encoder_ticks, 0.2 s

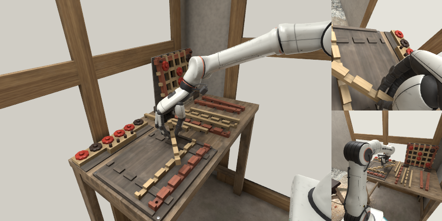R joints 6 13 99 18 56 -75, 649 44 82, -7 1 -100, 80 59 -5, 12, tips 21 51 176, 34 84 178, 9 85 177, -15 61 79, -31 60 72. Torso joints 342. Base. Camera 286 625 524, 50 -75 -44, -84 -53 -6
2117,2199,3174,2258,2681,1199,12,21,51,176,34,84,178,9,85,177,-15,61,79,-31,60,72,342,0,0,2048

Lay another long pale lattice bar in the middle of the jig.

2066,2171,3207,2211,2592,1401,0,25,82,164,31,68,172,8,69,171,-15,62,79,-31,60,72,343,0,0,2048
